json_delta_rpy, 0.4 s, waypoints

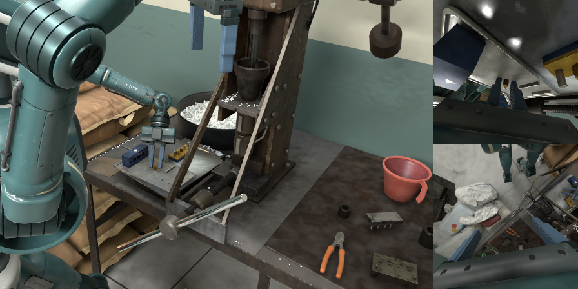R 358 -213 596, 0 0 -100, 0 100 0, 110. L 408 287 65, -28 -55 -79, 89 -45 0, 19. Base. Camera 87 -818 800, 38 78 -49, 91 -41 6

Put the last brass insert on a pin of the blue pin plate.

{"right": {"position": {"x": -0.3, "y": -0.1, "z": 0.2}}, "left": {"position": {"x": -0.1, "y": -1.5, "z": 4.5}, "rotation": {"roll": 10.8, "pitch": -5.2, "yaw": -0.5}}}
